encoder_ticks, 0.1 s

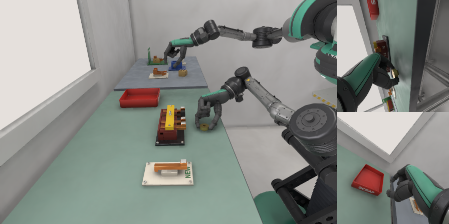R joints 37 71 -23 117 31 -58 53, 593 -356 171, 42 -7 -90, 89 -16 43, 15, tips 15 25 124, 15 68 125, 6 44 74, -10 40 66, -21 39 60. L joints 56 0 -79 91 -14 -107 23, 487 -41 16, 31 72 -62, -90 43 4, 16, tips 15 -26 124, 15 -70 125, 6 -45 62, -10 -43 56, -22 -42 51. Torso joints 206. Base. Camera 605 601 378, 1 -90 -43, -100 1 -5
2466,2859,1788,3377,2406,1389,2651,15,15,25,124,15,68,125,6,44,74,-10,40,66,-21,39,60,2684,2052,1154,3087,1888,832,2311,16,15,-26,124,15,-70,125,6,-45,62,-10,-43,56,-22,-42,51,206,0,0,2048

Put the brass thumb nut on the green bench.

2466,2859,1788,3377,2406,1389,2651,15,15,25,124,15,68,125,6,43,74,-10,40,66,-21,39,60,2694,2050,1171,3102,1897,815,2298,20,15,-23,124,15,-72,125,7,-45,62,-10,-44,56,-22,-42,51,206,0,0,2048
